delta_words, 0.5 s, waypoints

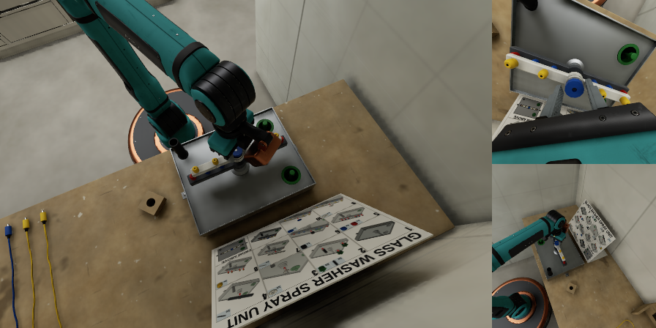R -56 543 247, -1 100 0, 55 1 84, 43. Camera 712, -5 93 36, 100 6 0

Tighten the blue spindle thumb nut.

R right 0 ccw 71
